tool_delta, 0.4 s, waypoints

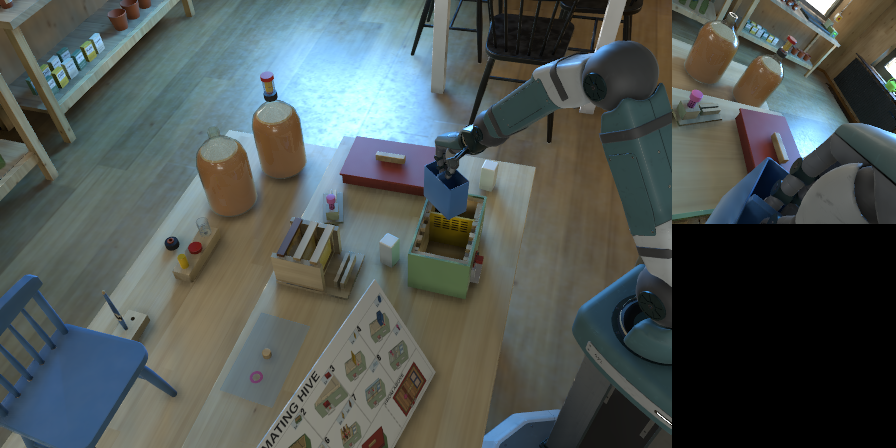R 182 982 1044, -3 100 1, -43 -2 90, 1, tips 15 38 124, 22 53 125, 4 55 125. Base. Camera 2065, -6 74 67, 100 8 0

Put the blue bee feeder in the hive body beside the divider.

R500500499500500500499t504519493i498486494m500494497 B379489611
